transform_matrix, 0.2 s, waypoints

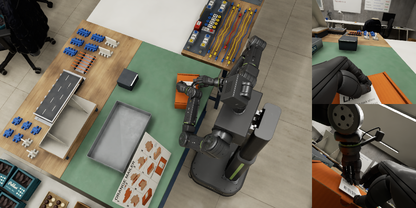R 353 -230 104, 71 29 -64, 63 15 76, 23, tips 12 19 105, 17 56 106, 3 55 105, -10 56 102, -23 57 92. L 456 -210 100, 23 -68 -70, -95 -32 0, 0, tips 12 -34 104, 18 -41 105, 3 -41 105, -10 -38 100, -19 -41 91. Base. Camera 60 668 1853, 25 -34 -91, -89 -44 -8
right matrix: -0.321 0.629 0.708 0.353 0.944 0.152 0.293 -0.230 0.077 0.762 -0.643 0.104; gripper: 0.023; thumb: 0.012 0.019 0.105; index: 0.017 0.056 0.106; middle: 0.003 0.055 0.105; ring: -0.010 0.056 0.102; little: -0.023 0.057 0.092
left matrix: 0.221 -0.949 0.226 0.456 -0.660 -0.316 -0.682 -0.210 0.718 0.001 -0.696 0.100; gripper: 0.000; thumb: 0.012 -0.034 0.104; index: 0.018 -0.041 0.105; middle: 0.003 -0.041 0.105; ring: -0.010 -0.038 0.100; little: -0.019 -0.041 0.091
base: 0.000 0.000 0.000

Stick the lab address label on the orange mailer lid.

right matrix: -0.322 0.630 0.707 0.350 0.944 0.152 0.294 -0.231 0.078 0.762 -0.643 0.105; gripper: 0.019; thumb: 0.012 0.023 0.105; index: 0.017 0.055 0.105; little: -0.023 0.058 0.092
left matrix: 0.217 -0.947 0.237 0.457 -0.657 -0.321 -0.682 -0.209 0.722 -0.008 -0.692 0.097; thumb: 0.013 -0.038 0.104; index: 0.018 -0.040 0.105; middle: 0.004 -0.040 0.105; ring: -0.010 -0.043 0.102; little: -0.023 -0.044 0.092
